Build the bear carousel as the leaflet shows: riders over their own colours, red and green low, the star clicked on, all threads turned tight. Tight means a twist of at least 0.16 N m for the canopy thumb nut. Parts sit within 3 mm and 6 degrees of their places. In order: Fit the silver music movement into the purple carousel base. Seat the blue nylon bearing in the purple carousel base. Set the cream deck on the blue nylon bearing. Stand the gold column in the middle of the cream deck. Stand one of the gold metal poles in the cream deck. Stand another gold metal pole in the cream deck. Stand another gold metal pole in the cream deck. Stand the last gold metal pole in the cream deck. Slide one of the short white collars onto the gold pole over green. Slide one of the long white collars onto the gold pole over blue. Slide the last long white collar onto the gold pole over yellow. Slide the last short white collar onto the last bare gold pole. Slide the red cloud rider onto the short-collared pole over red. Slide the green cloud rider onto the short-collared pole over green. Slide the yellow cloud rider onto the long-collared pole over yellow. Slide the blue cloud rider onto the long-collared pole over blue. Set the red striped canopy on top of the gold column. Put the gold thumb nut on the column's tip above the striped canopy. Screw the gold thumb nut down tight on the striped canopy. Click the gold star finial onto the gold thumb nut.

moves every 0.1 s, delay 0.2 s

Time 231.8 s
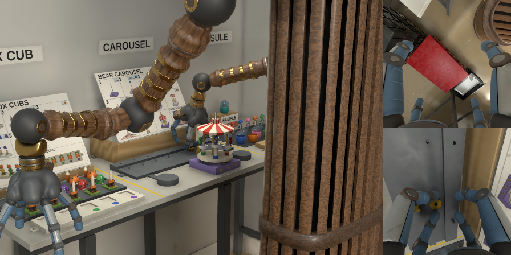C515 R495662798478595522503479598058t500461679i539500679m500539679r461500679e607563757 L407649544500600500575500566196t500610679i610500679m500390679r390500679e460592632

Rt500512500i488500500m500488500r512500500
R500501500t500512500i488500500m500488500r513500500
Rt500501499i499500499m500498499r502499499
Rt500502498i498500498m500499498r506497496
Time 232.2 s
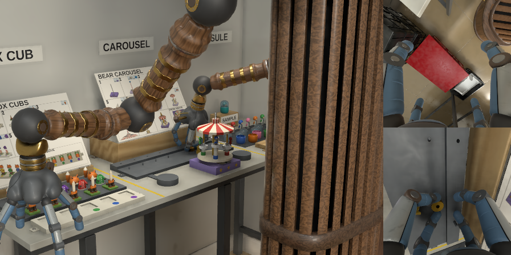C515 R495665798478595522503478597045t500468679i532500679m500533679r467500680e606564756 L408649544500600500575500566196t500610679i610500679m500390679r390500679e460592632

Rt500504496i496500496m500497496r509495494
Rt500505497r509496495
R501499499t500507497i494500497m500495498r509496496
Rt500506498i497500499r508495497
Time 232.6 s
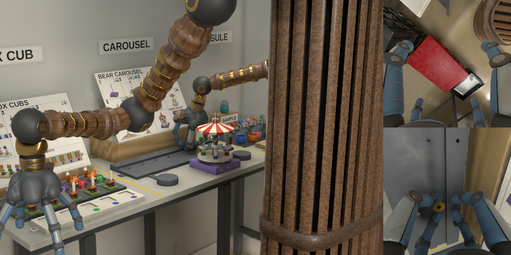C515 R495665798478595522503478597038t500470679i527500677m500528677r470503679e606564756 L408649544500600500575500566196t500610679i610500679m500390679r390500679e460592632

Rr508494497
hold
hold
hold
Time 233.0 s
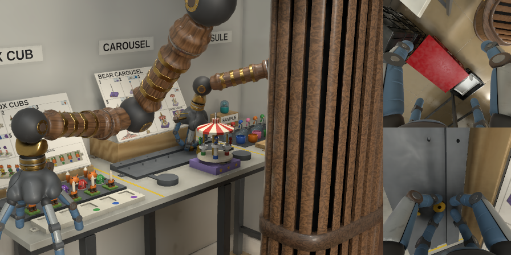C515 R495665798478595522503478597033t500471678i522500675m500523675r471503678e606564756 L408649544500600500575500566196t500610679i610500679m500390679r390500679e460592632

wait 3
Rr508492497
hold
hold
R502487499
R503475496500499500500e506488507
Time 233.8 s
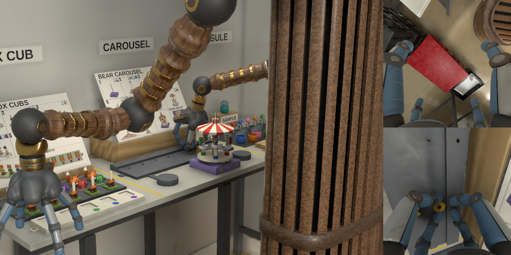C515 R495665798478595522503478597033t500471679i522500675m500523675r470503678e606564756 L408649544500600500575500566196t500610679i610500679m500390679r390500679e460592632

R506465489500492500500e514481510
R509460482500485500500e521479509
R512457476500481500500e525475509
R515458472500479500500e525474508
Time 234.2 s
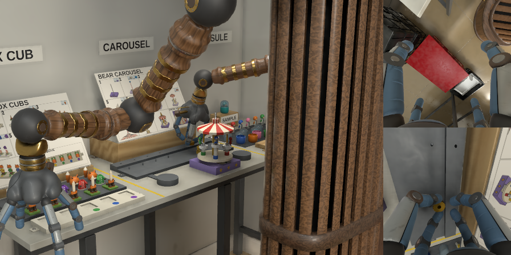C515 R496658797477595522501478597033t500471679i522500675m500523675r470502679e611560758 L408649544500600500575500566196t500610679i610500679m500390679r390500679e460593632

R516460470499479499500e524474507
R516461468499479499500e522474506
R516462467499479499500e521473505
R516463466499479499500e521475503
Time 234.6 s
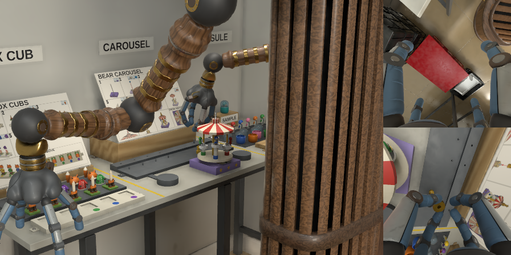C515 R502638784471595515469477592033t500471679i522500675m500523675r470502679e624548762 L408649544500600500575500566196t500610679i610500679m500390679r390500679e460592632

R517464465499479500500e518475502
R517464464499479500500
R517465464499479499500
R517467464499480499500
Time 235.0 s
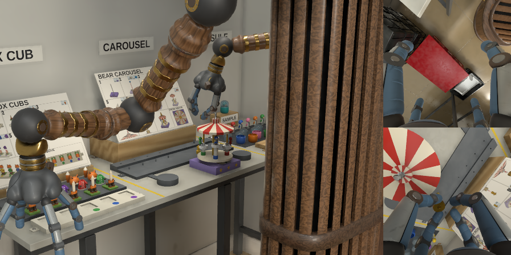C515 R509621769469595505442476578033t500471679i522500675m500523675r470502679e634537763 L408649544500600500575500566196t500610679i610500679m500390679r390500679e460592632

R515472467499482499500e510480501
R513480472499485499500e507483501
R510490479499491500500e505493499
R507497485499496500500e503499499
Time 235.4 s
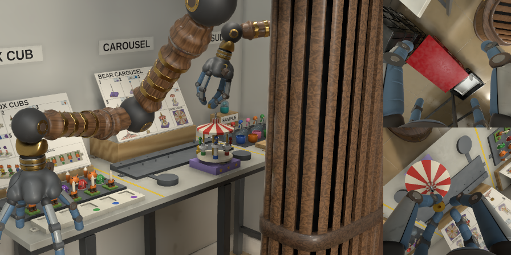C515 R516608754469595496422477558033t500471679i522500675m500523675r470502679e641527763 L408649544500600500575500566196t500610679i610500679m500390679r390500679e460592632

R504501491
hold
hold
hold
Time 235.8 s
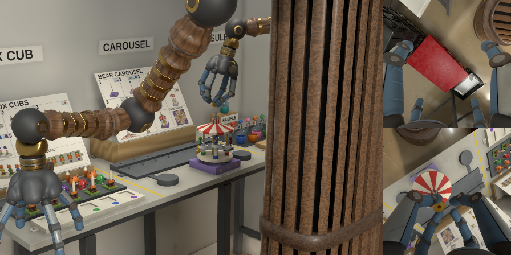C515 R519606747470595493417477551033t500471679i522500675m500523675r470502679e644525762 L408649544500600500575500566196t500610679i610500679m500390679r390500679e460593632

R500506499499500498500
R499512499499500497500
R499512499
R500508500
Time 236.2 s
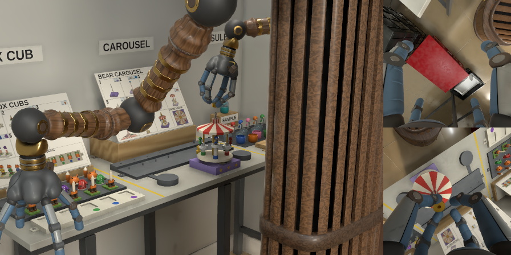C515 R519607747471595492417479551033t500471679i522500675m500523675r470502679e643526762 L408649544500600500575500566196t500610679i610500679m500390679r390500679e460593632

R501505499
R501505499
R501505499
R501504499
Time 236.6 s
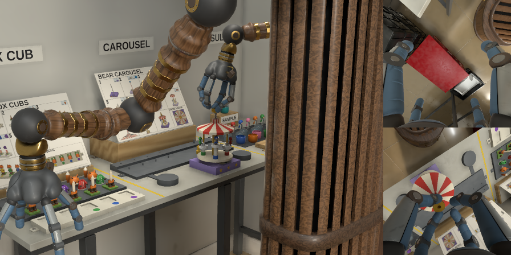C515 R519611747472596492416480551033t500471679i522500675m500523675r470502679e641528763 L408649544500600500575500566196t500610679i610500679m500390679r390500679e460593632

R500502499
hold
hold
R501499499
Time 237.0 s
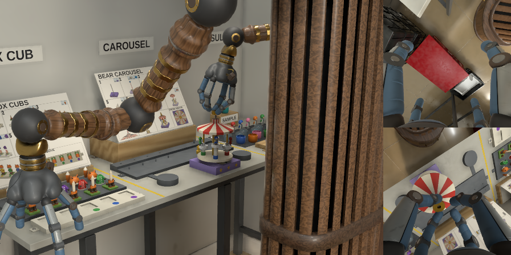C515 R519613747472596492416480551033t500471679i522500675m500523675r470502679e641530762 L408649544500600500575500566196t500610679i610500679m500390679r390500679e460593632

R501500499t500509496i498500500m500498500r510493496
R501504499500500501500t500513494i492500497m500493497r516492493
R501507499501500502500i492500496m500492496r517492492
R501506499501500502500i493500496
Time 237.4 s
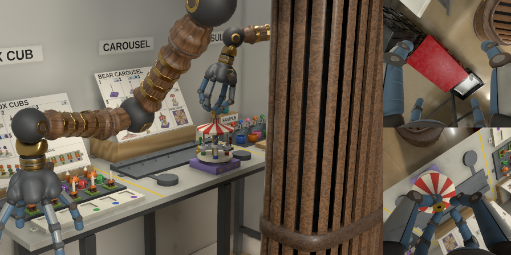C515 R519614747472596492416480551033t500471679i521500675m500523675r470502679e641530762 L408649544500600500575500566196t500610679i610500679m500390679r390500679e460593632

R500504499t500509496i498500499m500498499r513496495
Rt500503498i502500501m500502501r504497498
Rt500499500i504500502m500504502r499499500
Rt500499500i505500502m500505502r498499500
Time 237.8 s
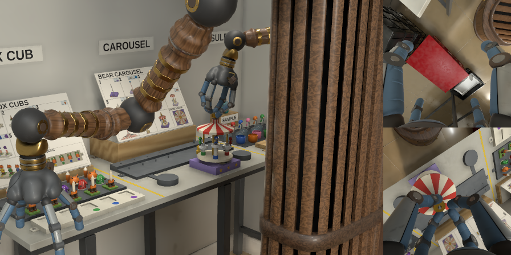C515 R519616747470595492417478551024t500472678i514500671m500516671r471503678e643532761 L408649544500600500575500566196t500610679i610500679m500390679r390500679e460593632

Rt500498500i505500502m500505502r498499500
Rt500498500i505500501m500504501r497499500
Rt500495500i510500502m500508502r494499500
Rt500493500i514500503m500512503r493498500
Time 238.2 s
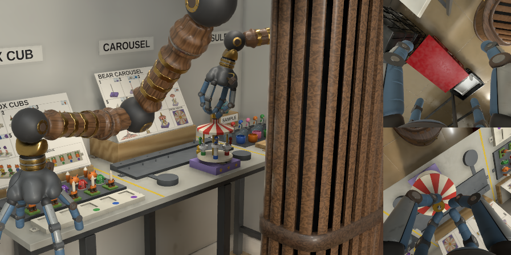C515 R519617747470595492417478551032t500469679i518500673m500520673r469503679e643532761 L408649544500600500575500566196t500610679i610500679m500390679r390500679e460593632

Rt500493500i514500504m500513504r495498500
Rt500497500i510500503m500510503
R501499499500500499500i506500502m500506502r499499500
R503500499501500495500t500501500r500499500e486489507
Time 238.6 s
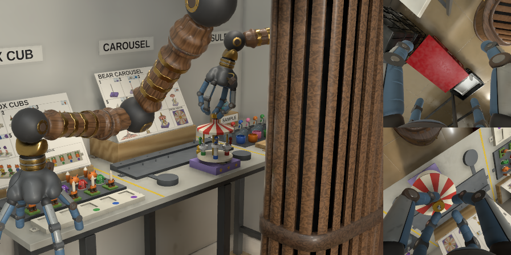C515 R519617747470595492417478551049t500462679i531500676m500531676r463501679e643532761 L408649544500600500575500566196t500610679i610500679m500390679r390500679e460593632

R504501500503500490500i502500501m500502501
R504502500504500487500
R504502500503500486500
R504501500503500486500
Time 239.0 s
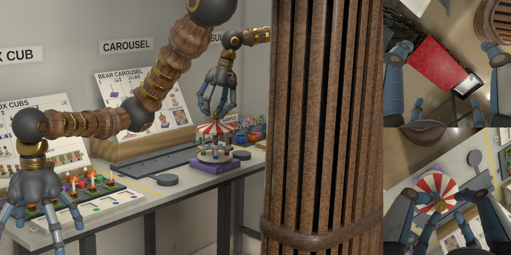C515 R520617748478597494415484551055t500462679i537500678m500536678r462500679e638528764 L408649544500600500575500566196t500610679i610500679m500390679r390500679e460592632

R505501500504496487500i501500500
R504500500503479492500
R502499499501462497500e486485504
R501499499501455500500
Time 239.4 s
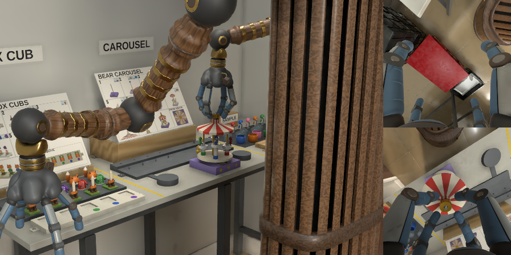C515 R523618748498600499412498548056t500462679i537500679m500537679r462500679e624522768 L407649544500600500575500566196t500610679i610500679m500390679r390500679e460592632

R500499499500454500500e492487502
R501499499500453500500
R501499499500453500500e493486502
R500500499500454500500
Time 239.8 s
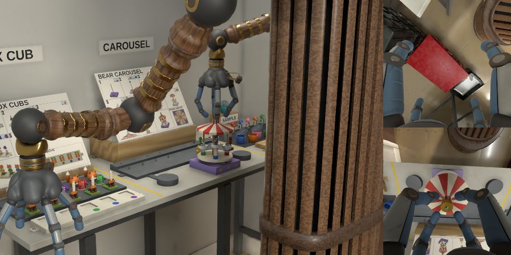C515 R523618748500600500401500486056t500462679i538500679m500537679r462500679e620516769 L408649544500600500575500566196t500610679i610500679m500390679r390500679e460592632

R500499500500454500500e493489501
R501498499500453500500
R501499499500453500500e495489501
R501500499500454500500
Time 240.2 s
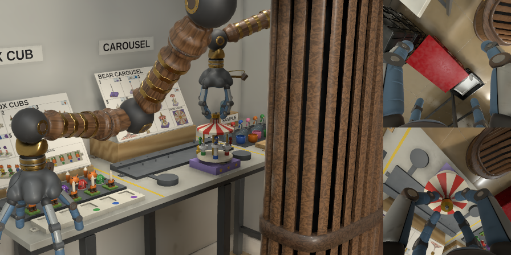C515 R523618748500600500435500424056t500462679i538500679m500537679r462500679e618510770 L408649544500600500575500566196t500610679i610500679m500390679r390500679e460593632

R501499499500454500500e492490500
R501499499500453500500 Le500500501
R500499499500453500500
R500499500500454500500
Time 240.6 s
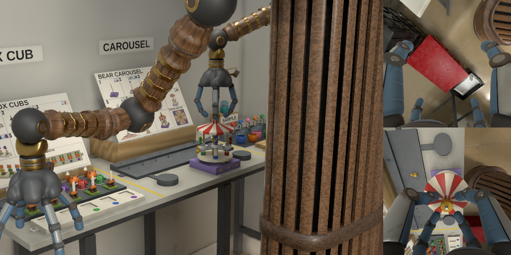C515 R523618748500600500493500400056t500462679i538500679m500537679r462500679e616505770 L408649544500600500575500566196t500610679i610500679m500390679r390500679e460593632

R501501499499454500500
R501498499500459500500e495493500
R501499499500477500500
hold
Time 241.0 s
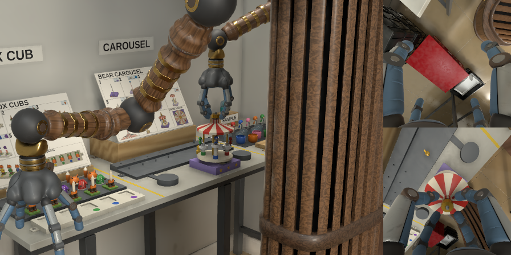C515 R523619748501600500567499426056t500462679i538500679m500537679r462500679e614502770 L408649544500600500575500566196t500610679i610500679m500390679r390500679e460592632

R501499499500500501500
Rt500504500i497500500m500496500r504500500
Rt500510500i491500500m500491500r509500500
Rt500512500i488500500m500488500r512500500
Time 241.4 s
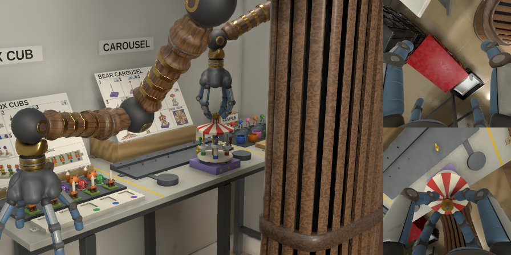C515 R523618748500600500581500442056t500462679i538500679m500537679r462500679e613500770 L408649544500600500575500566196t500610679i610500679m500390679r390500679e460593632

Rt500512500i488500500m500488500r512500500
Rt500512500i488500500m500487500r513500500
Rt500502499i497500499m500497499r503500499
Rt500505497i493500496m500493496r507500496
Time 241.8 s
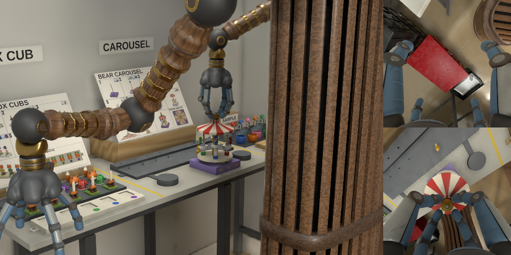C515 R523618748500600500581500441034t500474679i528500679m500527679r473500679e614500770 L408649544500600500575500566196t500610679i610500679m500390679r390500679e460592632

Rt500508495i488500493m500488492r511500493
Rt500512494i484500492m500484491r516500491
Rt500508496i489500495m500489495r511500495
R501498499500506500500t500507497i492500496m500491496r509500496
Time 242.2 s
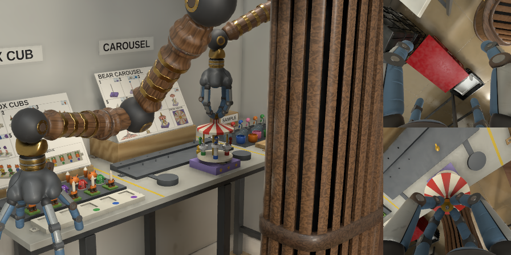C515 R523618748500600500581500441025t500477678i523500678m500522678r478500678e614500770 L408649544500600500575500566196t500610679i610500679m500390679r390500679e460593632

R501499499500524500500
R501499499500540500500e499508500
R501499500500547500500t500507496i490501495m498490495r509499495
R501499499500548500500t500509495i487501493m498487493r512499493e500509500
